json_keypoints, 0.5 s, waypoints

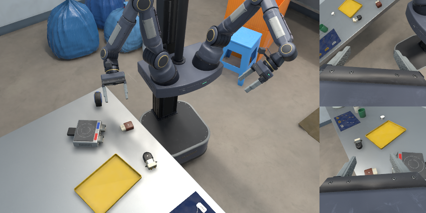R 203 -485 204, 83 -22 -52, -28 -96 -5, 85. L 463 46 297, -15 -73 -67, -83 46 -31, 110. Camera 1074 -731 1170, -57 32 -76, 46 89 2
{"right": {"points": [104.2, -459.1, 266.7, 218.2, -435.0, 207.0, 188.5, -535.6, 201.9]}, "left": {"points": [481.7, 133.8, 377.1, 409.3, 76.4, 276.7, 517.0, 16.2, 317.6]}}

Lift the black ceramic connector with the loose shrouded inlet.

{"right": {"points": [274.8, -441.5, 169.3, 372.4, -393.2, 96.5, 366.2, -498.0, 94.4]}, "left": {"points": [481.9, 133.4, 377.0, 409.5, 76.0, 276.5, 517.2, 15.7, 317.5]}}
